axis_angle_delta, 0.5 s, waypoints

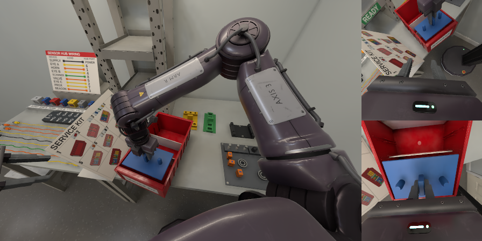R 424 -9 168, -1 0 -100, -71 -71 1, 14. L 421 261 305, 22 -60 -77, -97 -7 -23, 50. Base. Head -24 45. Camera 129 -31 645, 64 -29 -71, -41 -91 0

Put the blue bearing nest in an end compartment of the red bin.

right position: 0.1 -0.1 -8.1; rotation: 0.00 -0.97 -0.24 0.1; gripper: 0.0
left position: 0.0 0.0 0.0; rotation: 0.52 -0.85 0.08 0.1
base: 0.0 0.0 0.0
head: 0.1 0.0
